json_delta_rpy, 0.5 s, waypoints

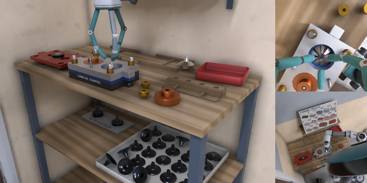R 500 -30 88, 0 0 -100, -99 -13 0, 30, tips 0 -22 199, 18 11 199, -18 10 199. Base. Camera 12 -693 311, 62 68 -39, 74 -68 -2

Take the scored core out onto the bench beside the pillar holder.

{"arm": {"position": {"x": -0.6, "y": 0.1, "z": -30.7}, "grip": 0.09, "thumb": {"thumb_x": 0.0, "thumb_y": 2.7, "thumb_z": 0.0}, "index": {"index_x": -2.4, "index_y": -1.9, "index_z": 0.0}, "middle": {"middle_x": 1.4, "middle_y": -0.9, "middle_z": 0.0}}, "base": {"forward": -0.1, "left": 0.1, "turn_left": 0.0}}
